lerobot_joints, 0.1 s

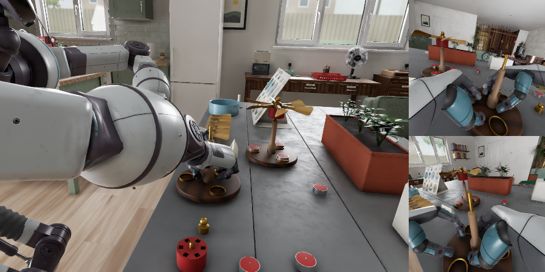R joints 142 56 -121 122 55 -26 91, 697 -78 46, -8 57 -82, 99 14 1, 46, tips 22 24 153, 33 91 155, 9 91 154. L joints -46 130 61 128 9 -38 139, 678 -9 43, 12 -69 -71, -99 -1 -16, 33, tips 23 -32 153, 34 -85 155, 9 -85 155. Torso joints 277. Base. Camera 587 -752 406, 13 93 -34, 99 -12 3
{"right_j1.pos": 142.1, "right_j2.pos": 56.2, "right_j3.pos": -121.3, "right_j4.pos": 121.5, "right_j5.pos": 55.4, "right_j6.pos": -25.6, "right_j7.pos": 91.3, "right_grip.pos": 38, "right_thumb_x.pos": 21.9, "right_thumb_y.pos": 24.5, "right_thumb_z.pos": 153.3, "right_index_x.pos": 33.3, "right_index_y.pos": 90.7, "right_index_z.pos": 154.9, "right_middle_x.pos": 9.4, "right_middle_y.pos": 90.6, "right_middle_z.pos": 154.2, "left_j1.pos": -46.3, "left_j2.pos": 130.3, "left_j3.pos": 61.5, "left_j4.pos": 128.5, "left_j5.pos": 8.7, "left_j6.pos": -37.8, "left_j7.pos": 139.1, "left_grip.pos": 28, "left_thumb_x.pos": 22.5, "left_thumb_y.pos": -31.6, "left_thumb_z.pos": 153.4, "left_index_x.pos": 33.6, "left_index_y.pos": -84.6, "left_index_z.pos": 154.6, "left_middle_x.pos": 8.9, "left_middle_y.pos": -85.0, "left_middle_z.pos": 154.9, "t1.pos": 276.9, "forward.pos": 0.0, "left.pos": 0.0, "turn_left.pos": 0.0}

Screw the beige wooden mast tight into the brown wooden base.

{"right_j1.pos": 142.1, "right_j2.pos": 56.0, "right_j3.pos": -121.5, "right_j4.pos": 121.2, "right_j5.pos": 55.7, "right_j6.pos": -25.5, "right_j7.pos": 91.1, "right_grip.pos": 32, "right_thumb_x.pos": 20.9, "right_thumb_y.pos": 29.5, "right_thumb_z.pos": 153.3, "right_index_x.pos": 33.3, "right_index_y.pos": 84.7, "right_index_z.pos": 154.9, "right_middle_x.pos": 9.4, "right_middle_y.pos": 86.6, "right_middle_z.pos": 154.2, "left_j1.pos": -47.4, "left_j2.pos": 130.6, "left_j3.pos": 61.5, "left_j4.pos": 128.1, "left_j5.pos": 7.5, "left_j6.pos": -38.2, "left_j7.pos": 139.2, "left_grip.pos": 33, "left_thumb_x.pos": 10.6, "left_thumb_y.pos": -24.0, "left_thumb_z.pos": 153.3, "left_index_x.pos": 33.7, "left_index_y.pos": -84.4, "left_index_z.pos": 154.9, "left_middle_x.pos": 8.5, "left_middle_y.pos": -83.7, "left_middle_z.pos": 154.6, "t1.pos": 276.5, "forward.pos": 0.0, "left.pos": 0.1, "turn_left.pos": 0.0}
